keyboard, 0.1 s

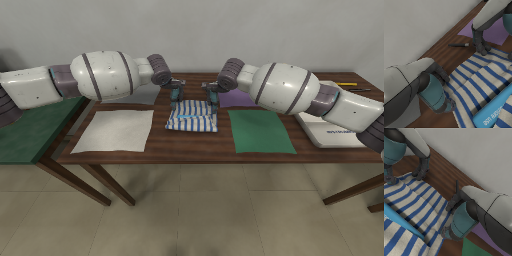R 106 500 591, 0 100 -7, -13 7 99, 51, tips 21 22 153, 30 94 155, 6 93 154. L -82 499 615, -2 100 -7, -25 -8 -96, 59, tips 21 -19 153, 30 -100 155, 6 -97 155. Base. Head 0 49. Camera 1323, 0 75 66, 100 0 0

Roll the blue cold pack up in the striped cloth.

R> f1 i1 z21 thumb 0 -4 0 index 0 3 0 middle 0 6 0 L> i1 z19 thumb 0 1 0 index 0 -2 0 middle 0 -1 0
